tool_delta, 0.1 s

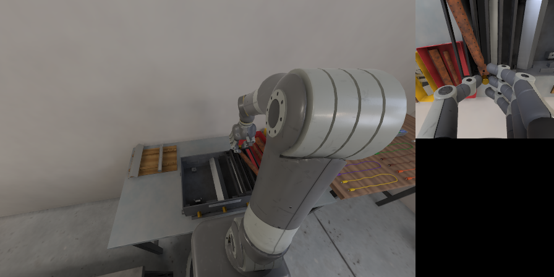R 181 579 505, 5 99 10, -100 6 -5, 12, tips 0 -18 175, 30 12 177, 0 17 179, -30 12 177. Base. Camera 789, 0 72 70, 100 0 0

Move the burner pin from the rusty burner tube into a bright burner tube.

R491516474500500500488t500505498i500500500m500493498r500500500 B500500500
